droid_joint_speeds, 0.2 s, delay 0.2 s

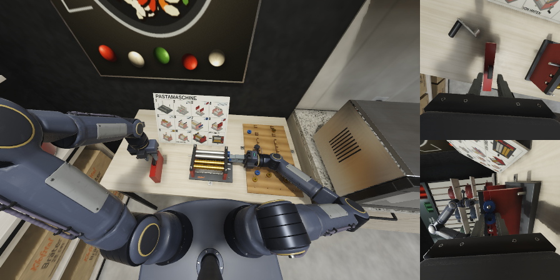R joints 85 93 64 107 -18 53 -18, 380 -138 937, 14 99 0, 0 0 -100, 23. L joints -10 19 -17 120 -21 42 10, 375 257 996, 0 0 -100, 2 -100 0, 32. Torso joints 593. Base. Head -3 55. Camera 44 -5 1596, 57 -3 -82, -6 -100 0

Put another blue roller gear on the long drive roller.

[-0.02, 0.01, -0.01, 0.00, 0.00, -0.03, 0.00, 1.00, 0.00, 0.00, 0.00, 0.00, 0.00, 0.00, 0.00, 0.71, 0.000, 0.000, 0.000, 0.00, 0.00, 0.00]
